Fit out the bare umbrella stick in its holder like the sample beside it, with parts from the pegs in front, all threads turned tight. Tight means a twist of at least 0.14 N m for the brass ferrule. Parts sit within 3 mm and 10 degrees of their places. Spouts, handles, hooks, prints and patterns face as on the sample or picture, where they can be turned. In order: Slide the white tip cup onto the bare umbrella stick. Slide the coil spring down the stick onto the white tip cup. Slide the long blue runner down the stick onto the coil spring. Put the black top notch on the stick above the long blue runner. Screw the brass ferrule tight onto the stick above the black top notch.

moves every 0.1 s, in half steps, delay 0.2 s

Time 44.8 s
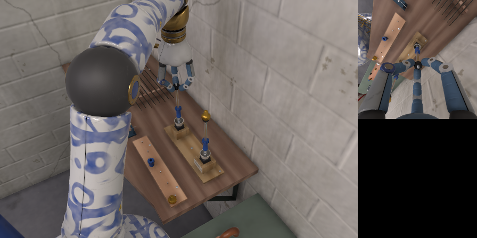C545 R486624407499600504579499561018t500484646i516510648m486508646e467560326

hold
hold
R500490500t500499500i499500500
R501478498500496500500i499500500
R500460494500490500500
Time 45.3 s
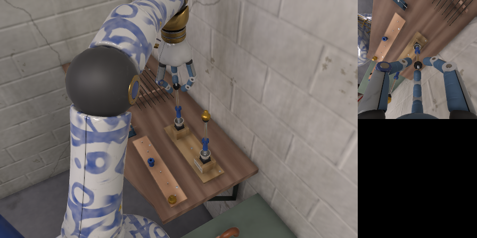C545 R486624407498600504579499561028t500478646i520511647m482511646e467560326

R499450484500482500500
R496476453499466498500
R495514426499450498500
R493542421500440500500
R493554427498436501500
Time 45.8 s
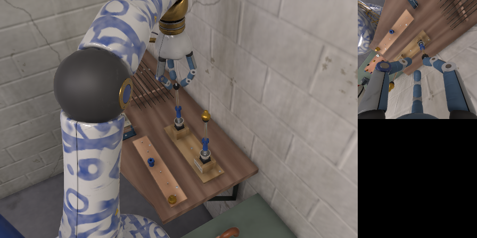C545 R485618397499600503561498580028t500478646i519511647m481511646e463556318

R492558431498434499500
R494558437499434498500
R494556439500436500500
R495556441500436500500
R495558441499434498500
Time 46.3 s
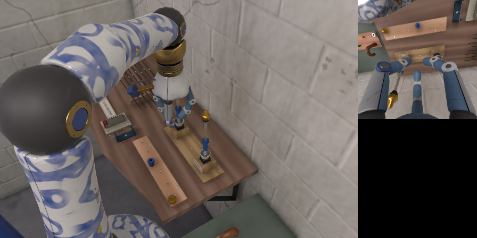C545 R484634379498600502504498600028t500478646i519511647m481511646e455553305

R494558439498434499500
R494558437498434499500
R493560433499434498500
R493562427499438498500
R493558427499442498500
